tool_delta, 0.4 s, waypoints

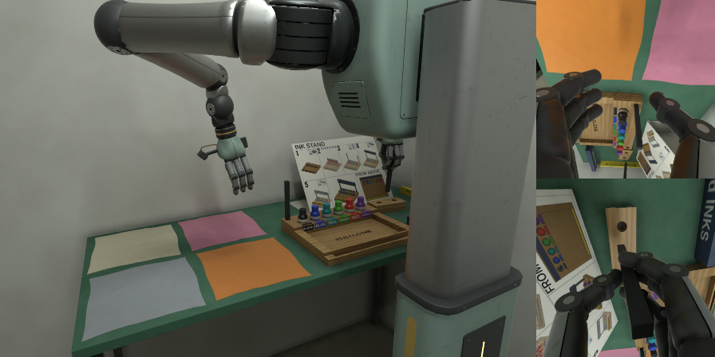R 458 310 1277, 2 100 -5, 33 -5 -94, 9, tips 0 -11 144, 23 2 144, 0 15 147, -23 -2 144. L -99 277 975, 16 99 7, -41 0 91, 54, tips 0 37 145, 23 -35 147, 0 -35 146, -23 -35 146. Base. Camera 490, -1 26 97, 100 3 0

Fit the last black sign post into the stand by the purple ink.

R450500496501500501491t500507497i500499500m500486495r500499500 L500500500500500500499t500500500i500500500m500500500r500500500 B500500500
